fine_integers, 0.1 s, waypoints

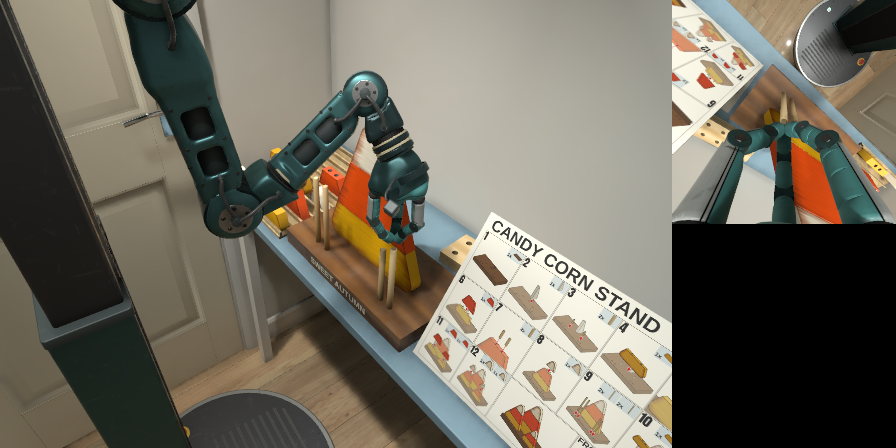R 358 -116 229, 0 0 -100, -29 96 0, 0, tips 0 -8 153, 8 4 154, -8 4 154. Base. Camera -55 -629 780, 39 67 -63, 86 -51 -2
35841,-11622,22867,4528,-31083,-15,49,0,-802,15325,759,438,15371,-766,442,15381,0,0,0

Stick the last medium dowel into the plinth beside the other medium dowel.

35839,-11619,22863,4534,-31119,-114,0,0,-231,15049,7,8,14969,-14,12,14978,-24,0,-1
